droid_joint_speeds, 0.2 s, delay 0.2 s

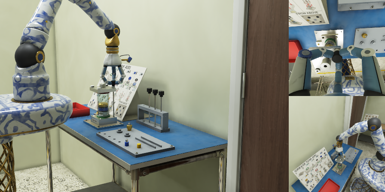R joints -32 26 -20 109 11 47 129, 476 113 191, 0 -1 -100, -53 -85 2, 20, tips 0 -17 132, 18 5 132, -12 13 133. Torso joints 581. Base. Camera -327 -1491 472, 51 84 -19, 85 -52 0

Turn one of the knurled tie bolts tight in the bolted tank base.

[-0.03, -0.02, 0.00, 0.00, -0.02, 0.01, 0.02, 0.85, 0.000, -0.031, 0.015, 0.045, 0.013, 0.020, -0.035, 0.034, 0.025, 0.000, 0.000, 0.000, 0.00]
